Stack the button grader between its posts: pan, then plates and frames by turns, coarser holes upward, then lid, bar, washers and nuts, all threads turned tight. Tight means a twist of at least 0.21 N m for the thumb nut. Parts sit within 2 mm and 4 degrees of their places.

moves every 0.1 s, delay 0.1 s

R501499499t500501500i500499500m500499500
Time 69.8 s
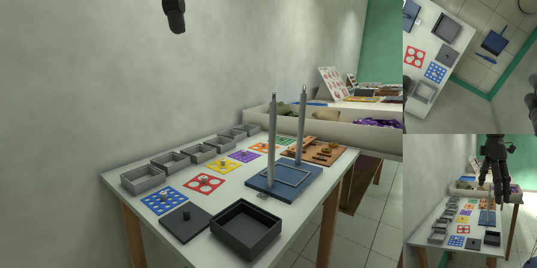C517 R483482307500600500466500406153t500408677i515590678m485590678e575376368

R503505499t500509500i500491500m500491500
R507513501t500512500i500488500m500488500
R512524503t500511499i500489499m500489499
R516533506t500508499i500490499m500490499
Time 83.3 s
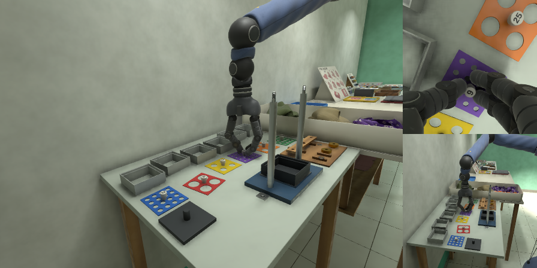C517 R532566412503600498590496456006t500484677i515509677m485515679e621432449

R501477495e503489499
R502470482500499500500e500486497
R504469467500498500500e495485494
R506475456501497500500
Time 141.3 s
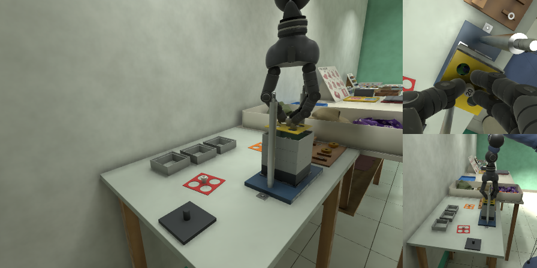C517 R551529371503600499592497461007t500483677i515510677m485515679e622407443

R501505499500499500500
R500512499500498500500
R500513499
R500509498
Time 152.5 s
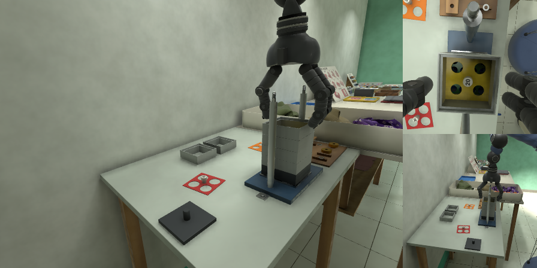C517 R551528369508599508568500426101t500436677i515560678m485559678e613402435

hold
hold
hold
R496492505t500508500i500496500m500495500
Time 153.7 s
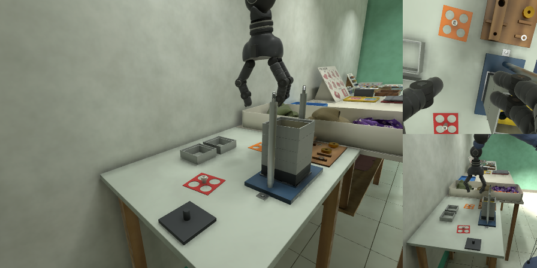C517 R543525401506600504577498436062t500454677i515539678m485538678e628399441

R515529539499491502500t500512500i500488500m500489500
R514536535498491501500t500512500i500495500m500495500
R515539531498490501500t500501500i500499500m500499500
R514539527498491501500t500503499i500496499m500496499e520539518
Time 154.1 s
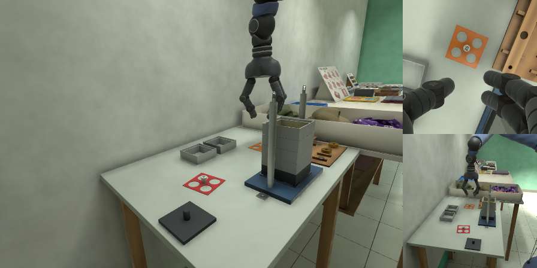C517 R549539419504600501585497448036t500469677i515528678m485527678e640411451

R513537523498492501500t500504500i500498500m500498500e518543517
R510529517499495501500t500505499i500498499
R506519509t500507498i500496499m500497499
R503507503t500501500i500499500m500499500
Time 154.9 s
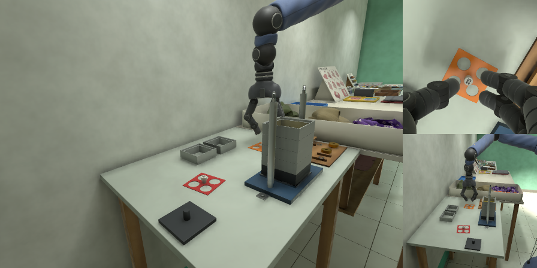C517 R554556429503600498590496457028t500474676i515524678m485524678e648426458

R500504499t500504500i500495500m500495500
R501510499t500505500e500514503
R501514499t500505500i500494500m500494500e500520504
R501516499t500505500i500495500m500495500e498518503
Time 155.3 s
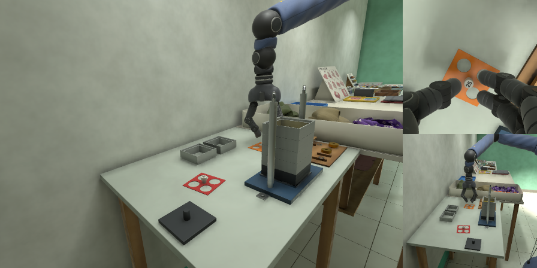C517 R554559430503600498590496457020t500478677i515520678m485521678e647429459

R500513498t500505500i500495500m500495500
R500510498t500505500i500494500m500494500
R500505499t500505500i500495500m500494500
Rt500501500i500494500m500499500
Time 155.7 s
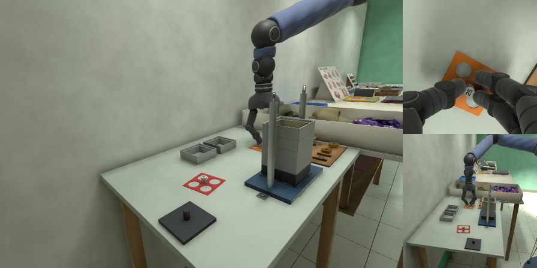C517 R554565430503600498590496457009t500483677i515514678m485515679e646434459

R501500499t500499500i500494500
Rt500502499i500499499m500496498
Rt500504499i500500499
hold
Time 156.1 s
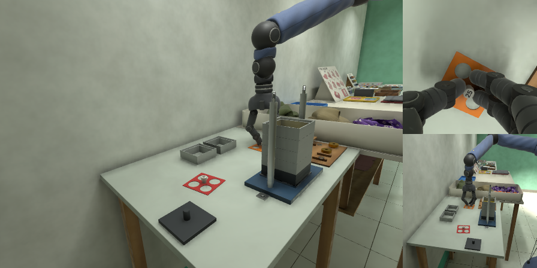C517 R554566430503600498590496457006t500483677i515509678m485515679e646434459

R500498498m500496499
hold
hold
hold
R500488499
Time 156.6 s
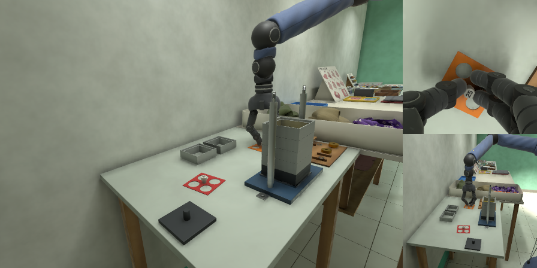C517 R554566429503600498590496457006t500484677i515510677m485515679e646434459

R500476496
R496468485
R492464475500499500500
R486461470500498500500e484480492
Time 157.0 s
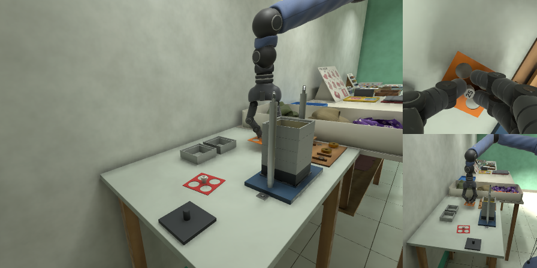C517 R552553424503600498590497457006t500484677i515510678m485515679e646430458

R483460469500498499500
R482460470500498499500
R482460471500498500500
R482461470500498500500e480476487
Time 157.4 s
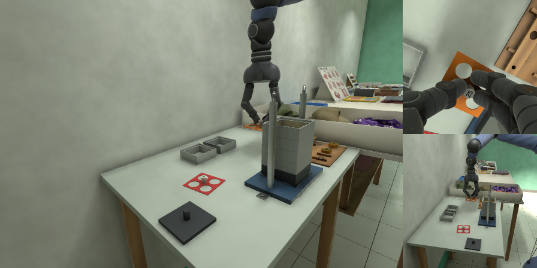C517 R546538412503600499591497460006t500484677i515510678m485515679e640422455

R483461468500498500500e478464481
R488465463500498499500e479466481
R495470458500498499500e483477485
R505481454500498500500e489488491
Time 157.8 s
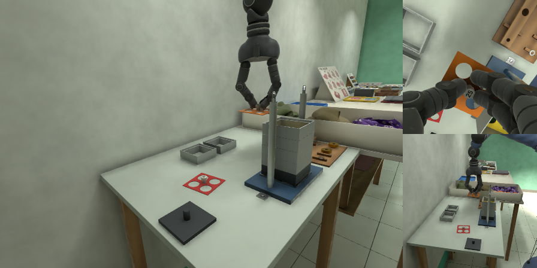C517 R540523397503600499593497462006t500484677i515510677m485515679e631408447

R514491453e491495494
R519500457499499500500e494500497
R521506462e495503499
R519508471
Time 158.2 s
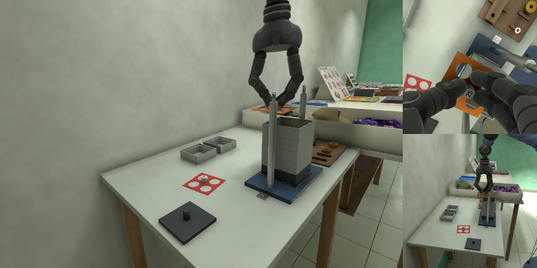C517 R547520378503600500593497464006t500484677i515510677m485515679e627403443

R513506481
R507503491
hold
hold
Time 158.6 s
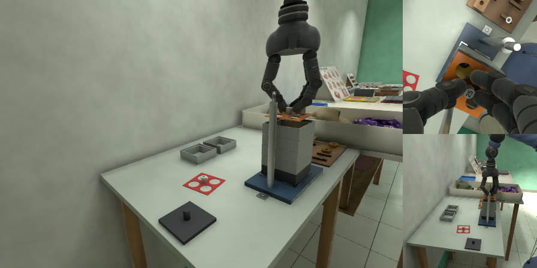C517 R551523372503600499593497464006t500484677i515510677m485515679e625404442

hold
R500505499
R500512499
R500513499
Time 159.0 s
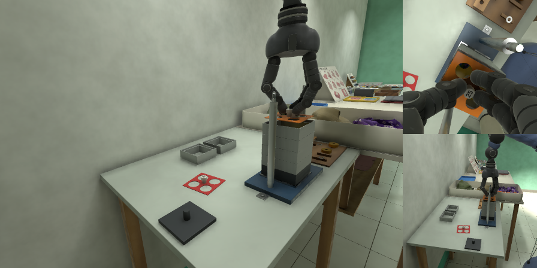C517 R551525372503600499593497464006t500484677i515510677m485515679e625405443

R501510498
R501504498
hold
hold
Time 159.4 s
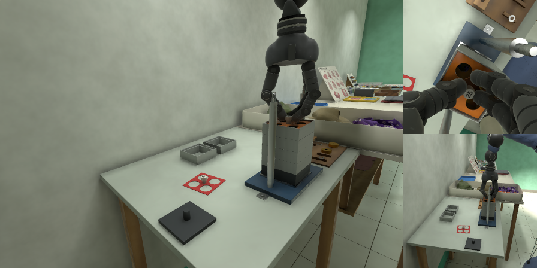C517 R551528372503600499593497464006t500484677i515510677m485515679e623408443

hold
R500499499
hold
R500499499
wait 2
Rm500497499
R500500499t500501500m500499500
Rt500499500i500501500m500501500
R501498499t500497500i500503500m500502500
R501490499t500496500i500504500m500503500
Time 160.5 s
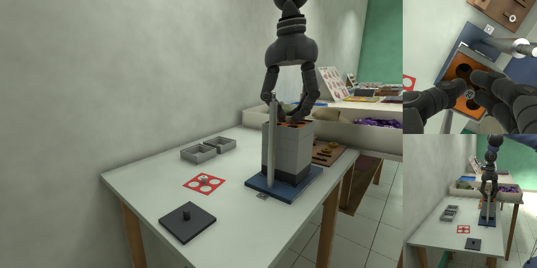C517 R551529372503600499593497464006t500484677i515510677m485516679e623408443

R499480499t500495500i500505500m500504500e506491499
R493475503t500489500i500514501m500511500e505487497
R486475509t500483499i500521500m500517499e502489496
R475482518t500477499i500526500m500523499e497494496
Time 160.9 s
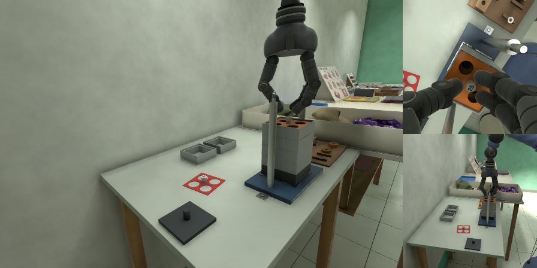C517 R550522373503600499593497464019t500478677i515516678m485521679e625404442

R467492525501501500500t500474500i500528500m500526499e491500496
R468504532502505500500t500473500i500528500m500527500e489506497
R473512536503509500500t500477500i500525500m500524500e490510500
R480518538503510500500e492514502
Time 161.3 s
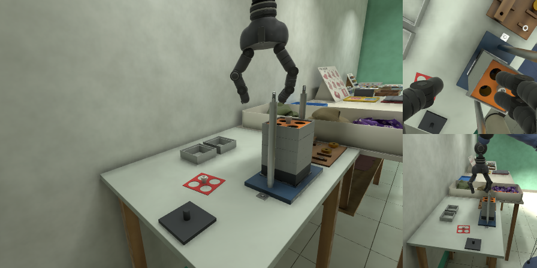C517 R536518383503600499592497461079t500448677i515549678m485550678e622403440

R484522538503510500500e493515503
R486526538504510500500
R486527537504511500500
R485529535503511500500
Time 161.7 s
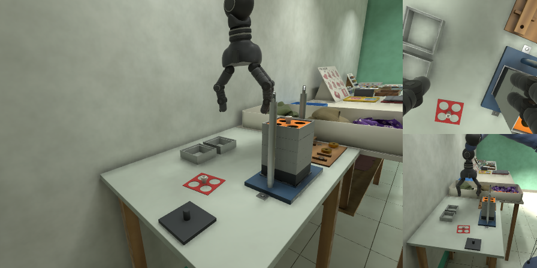C517 R528528401505600502585497447109t500434677i515564678m485565678e618408441

R485529535503510500500
R485530534504510500500
R484530533504510500500e481519496
R485529530503509499500
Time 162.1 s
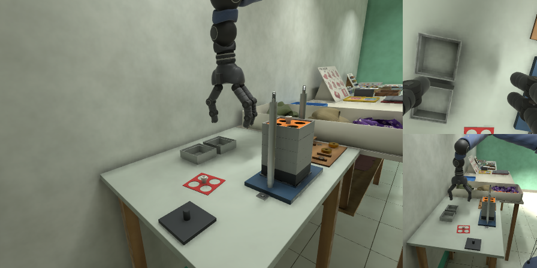C517 R520542417507600505575498434109t500434677i515565678m485565678e612417441

R486526528503508500500
R490520520502505500500
R494512512
R498505505501500501500
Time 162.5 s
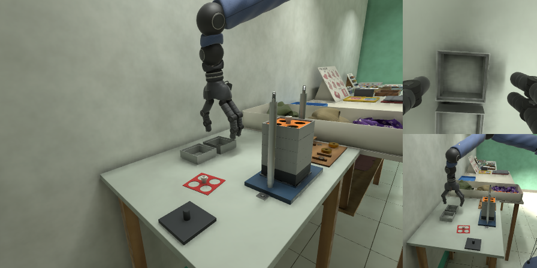C517 R513553429509599507568499426109t500433677i515565678m485565678e605424438

hold
hold
hold
R500504499t500506500i500496500m500497500
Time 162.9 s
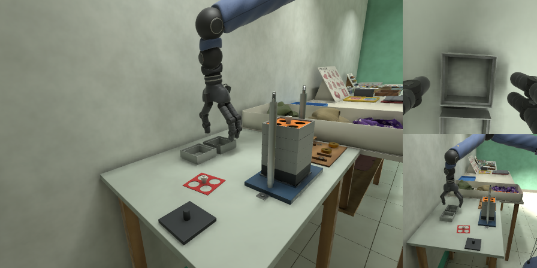C517 R513555431509599507568500426109t500433677i515565678m485565678e605425438

R500510499t500507500i500495500m500496500
R501515499i500495500m500496500
R501516498t500502500i500495500m500496500
R500513498i500495500m500496500
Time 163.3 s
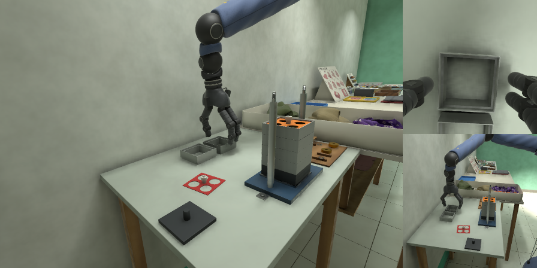C517 R513560431509599508568500426100t500439677i515561678m485562678e604428438

R500510499t500501500i500495500m500496500
R501505499t500502500i500495500m500495500
R501501499t500503500i500495500m500495500
Rt500503500i500495500m500495500e497500498
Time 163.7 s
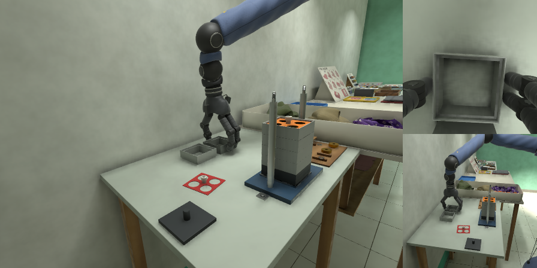C517 R513565431509599508568500426093t500440677i515555678m485557678e603431439

Rt500503500i500495500m500495500
Rt500498500i500499500m500495500
R500498498m500495500
Rt500502500i500499500m500499500
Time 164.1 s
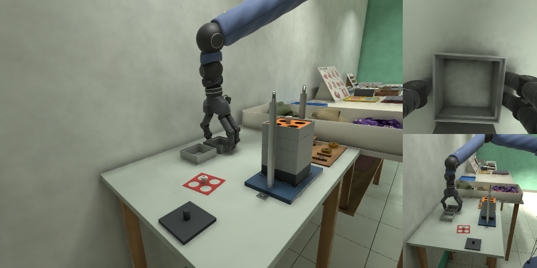C517 R513565431509599508568500426088t500442677i515552678m485552678e603430438

Rt500507500i500496500m500499500
Rt500511500i500493500m500496500
Rt500511500m500494500
Ri500492499m500492499
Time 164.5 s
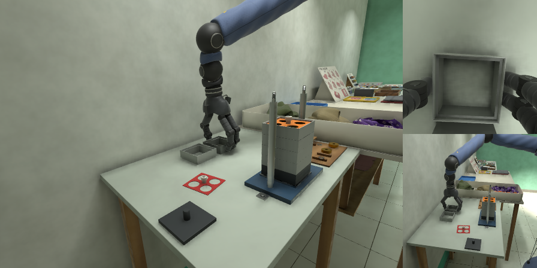C517 R513565430509599508568500426086t500443677i515551678m485552678e603430438

Ri500491499
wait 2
R501488498
R503478497
R510471491
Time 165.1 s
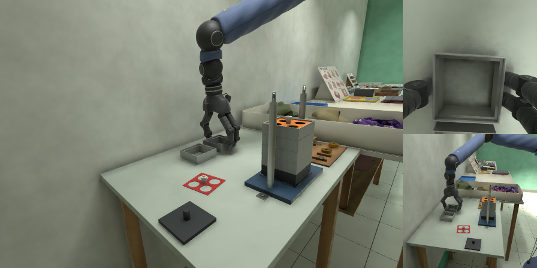C517 R513562430508599508568500426085t500443677i515551678m485551678e603429438

R518469484
R524466479
R528465475e521481506
R528466472e519481504
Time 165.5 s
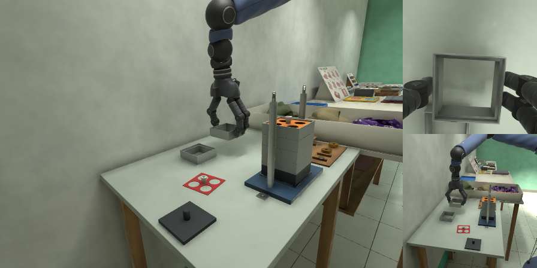C517 R521549424508599508568501426085t500443677i515551678m485551678e611422441

R527466469e517483503
R523466467
R520467466e508476495
R516467463e503468489
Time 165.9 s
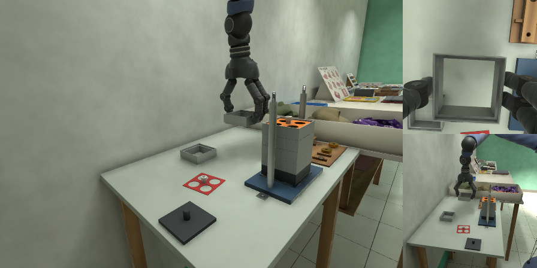C517 R533534411507599508568501426085t500443677i515551678m485551678e620413444

R513468460e500473489
R512470457e497481490
R511473456e495476486
R513479455e493472482
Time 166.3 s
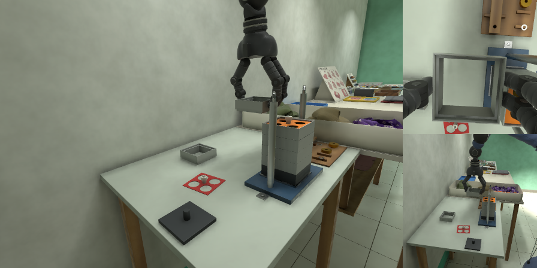C517 R539521394508599508567501426085t500443677i515551678m485551678e621401439

R516485453e493480485
R519496456e492494492
R519505463e492502496
R515508472e492504498
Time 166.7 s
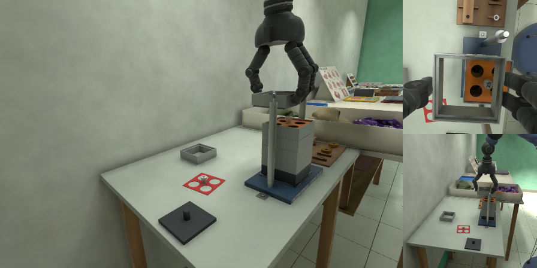C517 R547517375508599508567501426085t500443677i515551678m485551678e619391433

R510506481
R505502490
hold
hold
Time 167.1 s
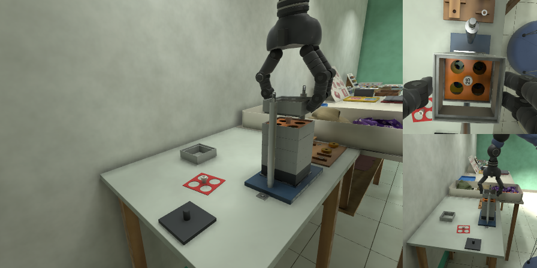C517 R551520369508599508568500426085t500443677i515551678m485551678e616392431

hold
R501508498
R501517498
R500516499
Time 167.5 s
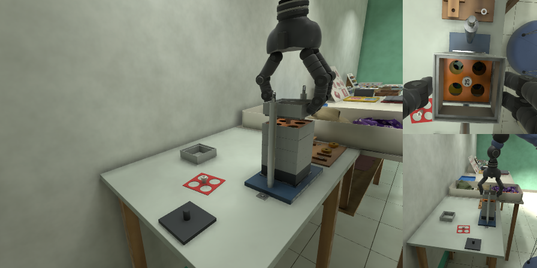C517 R551523369509599507567500426085t500443677i515551678m485551678e616393432

R500510499
R501504499
hold
hold
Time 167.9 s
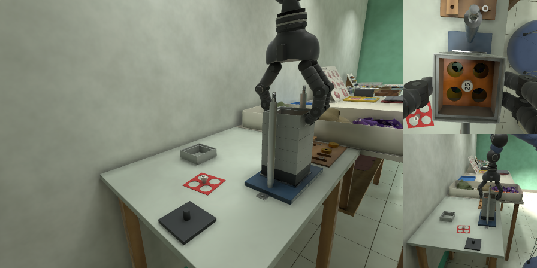C517 R551527369509599507567500426085t500443677i515551678m485551678e613396432

R501500498t500505500i500496500m500497500
Rt500501500i500500501m500500501
Rt500499500i500502500m500502500
R500498499t500497500i500503500m500503500
R500490499t500496500i500504499m500504499
